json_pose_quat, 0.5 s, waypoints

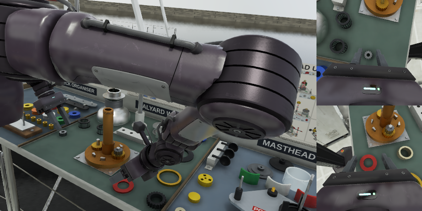R 345 -205 43, 9 70 -71, 99 -12 0, 75. L 441 165 49, 8 -55 -83, -99 -14 0, 41. Base. Camera -148 -561 501, 82 44 -37, 50 -86 8
{"right": {"position": [0.345, -0.205, 0.043], "rotation": [0.250, -0.693, -0.613, -0.285], "gripper": 0.075}, "left": {"position": [0.441, 0.165, 0.049], "rotation": [0.189, 0.722, -0.629, 0.218], "gripper": 0.041}, "base": [0.000, 0.000, 0.000]}

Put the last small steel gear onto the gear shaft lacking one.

{"right": {"position": [0.339, -0.210, 0.039], "rotation": [0.253, -0.692, -0.613, -0.286]}, "left": {"position": [0.442, 0.166, 0.048], "rotation": [0.189, 0.722, -0.629, 0.219]}}
